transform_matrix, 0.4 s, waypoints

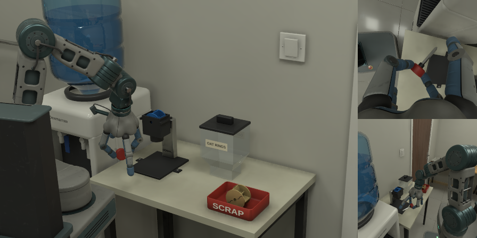R 382 -14 885, 20 17 -96, 66 -75 1, 29, tips 0 -24 156, 98 0 156, 0 24 157, -98 0 156. Camera -1155 -788 1659, 87 33 -36, 34 -94 -4
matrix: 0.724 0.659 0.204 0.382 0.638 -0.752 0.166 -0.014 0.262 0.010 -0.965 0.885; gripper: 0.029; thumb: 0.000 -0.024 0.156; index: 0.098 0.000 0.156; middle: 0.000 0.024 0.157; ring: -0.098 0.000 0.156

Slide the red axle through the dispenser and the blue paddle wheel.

matrix: 0.913 0.241 0.329 0.385 0.206 -0.969 0.138 -0.027 0.353 -0.058 -0.934 0.928; gripper: 0.015; thumb: 0.000 0.002 0.141; index: 0.098 0.000 0.155; middle: 0.000 -0.017 0.127
